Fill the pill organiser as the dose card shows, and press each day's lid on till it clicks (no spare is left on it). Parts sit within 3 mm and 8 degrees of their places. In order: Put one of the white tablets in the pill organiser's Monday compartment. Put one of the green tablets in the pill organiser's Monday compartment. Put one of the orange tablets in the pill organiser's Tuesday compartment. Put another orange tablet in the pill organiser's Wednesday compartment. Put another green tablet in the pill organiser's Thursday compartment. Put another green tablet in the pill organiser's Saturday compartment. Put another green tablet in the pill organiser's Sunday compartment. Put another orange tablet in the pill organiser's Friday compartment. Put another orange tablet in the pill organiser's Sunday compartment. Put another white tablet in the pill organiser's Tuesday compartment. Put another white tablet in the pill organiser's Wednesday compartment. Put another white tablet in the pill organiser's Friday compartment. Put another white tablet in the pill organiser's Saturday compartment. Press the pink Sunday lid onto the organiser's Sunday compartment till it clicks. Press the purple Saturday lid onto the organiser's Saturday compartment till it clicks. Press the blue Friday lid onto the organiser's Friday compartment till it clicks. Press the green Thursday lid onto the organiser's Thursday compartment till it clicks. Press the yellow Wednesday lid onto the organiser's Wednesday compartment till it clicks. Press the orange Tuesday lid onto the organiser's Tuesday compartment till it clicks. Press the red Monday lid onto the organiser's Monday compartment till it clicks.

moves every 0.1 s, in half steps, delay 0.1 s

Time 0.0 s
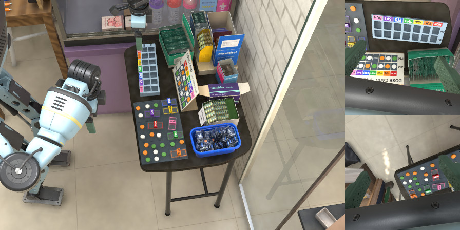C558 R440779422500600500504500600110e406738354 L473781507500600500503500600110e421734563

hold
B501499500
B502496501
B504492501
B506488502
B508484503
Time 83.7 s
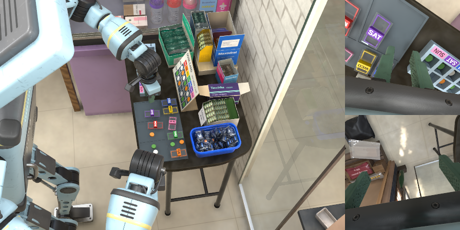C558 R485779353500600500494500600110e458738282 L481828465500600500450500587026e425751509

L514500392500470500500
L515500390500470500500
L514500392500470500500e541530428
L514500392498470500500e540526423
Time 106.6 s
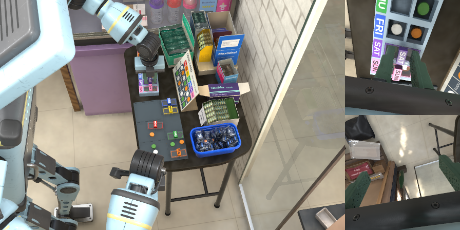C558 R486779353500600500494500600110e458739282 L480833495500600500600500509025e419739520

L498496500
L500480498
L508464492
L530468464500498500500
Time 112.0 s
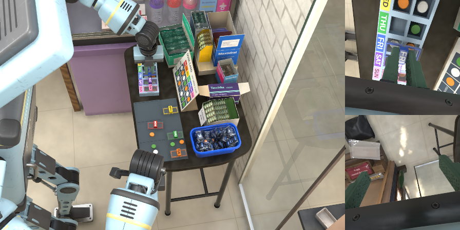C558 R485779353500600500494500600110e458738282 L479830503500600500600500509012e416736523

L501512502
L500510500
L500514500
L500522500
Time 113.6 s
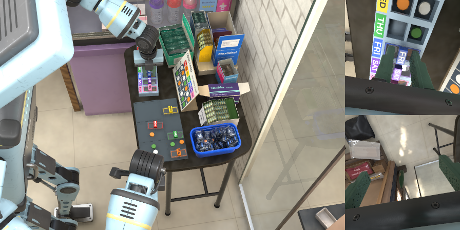C558 R485779353500600500494500600110e458738282 L479833503500600500600500509025e416738522

L506466491
L516468461
L526480428e533504483
L534490412500498500500
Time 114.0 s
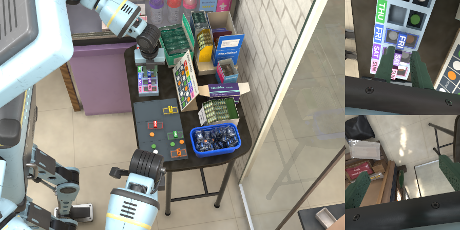C558 R485779353500600500494500600110e458738282 L482827495500600500600500509025e419736521

L537498408
L536502404500498500500
L536500404500496500500
L534500405
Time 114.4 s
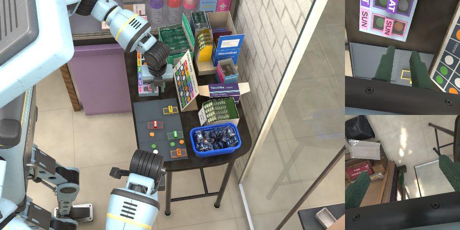C558 R485779353500600500494500600110e458738282 L490827474500600500599500511025e430742512

L533500407
L536500406500498500500e552516441
L536500406e553514437
L534504405500498500500e548516430
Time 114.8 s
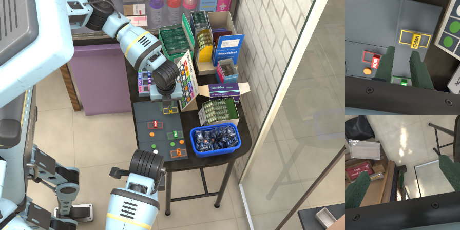C558 R485779353500600500494500600110e458738282 L498827453500600500599500513025e441746499

L533508407500498500500e543516426
L529510423
L521516441500498500500
L512508470
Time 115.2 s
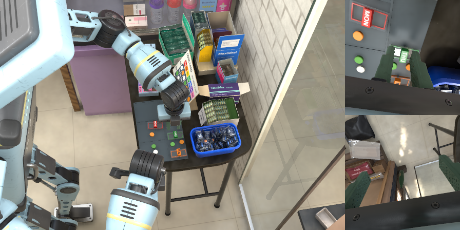C558 R485779353500600500494500600110e458738282 L504829436500600501599500514025e449749484

L502502490
hold
hold
L502516500500496500500
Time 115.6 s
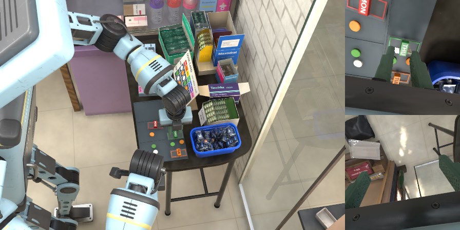C558 R485779353500600500494500600110e458738282 L505829435500600500599500514025e449750482

L506528499500494500494
L504530499
L502524500
L500516502
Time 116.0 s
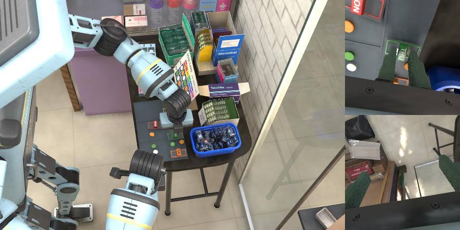C558 R485779353500600500494500600110e458738282 L506835435500600500599500517019e449752479

hold
hold
L500500500500500500489
hold
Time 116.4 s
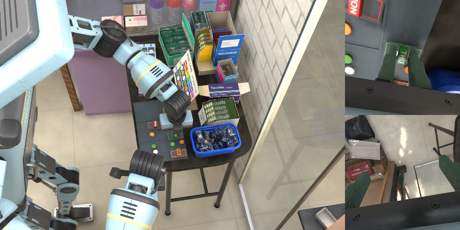C558 R485779353500600500494500600110e458738282 L506836435500600500599500517013e449752479

hold
hold
L500500500500500500496
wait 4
L500498498
hold
hold
hold
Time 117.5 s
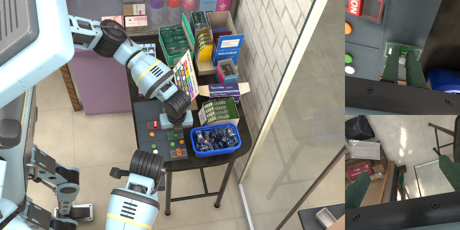C558 R485779353500600500494500600110e458738282 L506835435500600500599500517012e449752479

L500480500
L499458506
L489454534
L475466566500502500500
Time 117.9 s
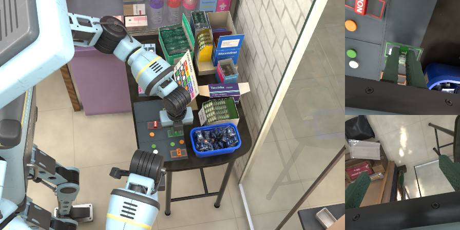C558 R485779353500600500494500600110e458738282 L505829436501600500599499517012e449751481

L469482585
L467494593500504502500e461478575
L469500593
L469500591500502500500
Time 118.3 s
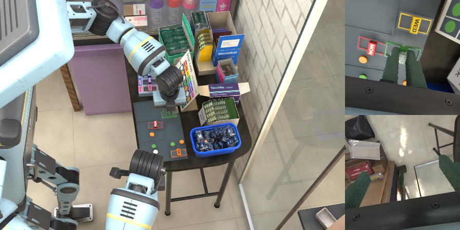C558 R485779353500600500494500600110e458738282 L498826457500600500599500515012e440745501

L467502593500504500500
L468500595
L469500593500502500500
L467500591500502500500
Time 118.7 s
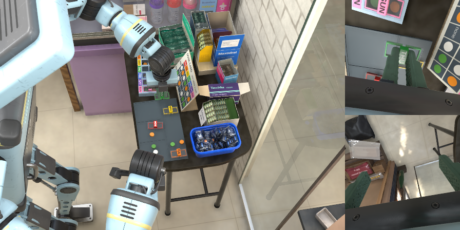C558 R485779353500600500494500600110e458738282 L491826478500600500599500513012e429741513

L467500591500504500500
L467500593
L469502593500502500500
L469506591e465474526
